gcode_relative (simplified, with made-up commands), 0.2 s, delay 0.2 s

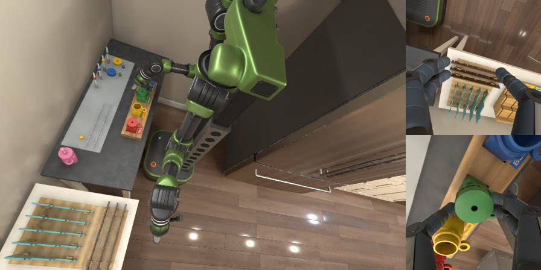R 357 -104 956, -4 -4 -100, -80 -59 6, 51, tips 0 -34 145, 12 33 146, -12 35 147. L 117 631 1151, 0 0 -100, -22 97 0, 70, tips 0 44 146, 12 -43 147, -12 -43 147. Base. Camera 213 655 2012, -24 -46 -85, -94 -13 33

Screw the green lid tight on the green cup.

T1 G91 G1 X-0.6 Y-0.4 Z1.3 A0.0 B0.0 C0.0 S35.8
T1 M100 (thumb) 0.0 -5.9 1.8
T1 M100 (index) 0.0 4.4 0.9
T1 M100 (middle) 0.0 4.8 0.8
T2 G91 G1 X0.0 Y0.0 Z0.0 A0.0 B0.0 C0.0 S70.1
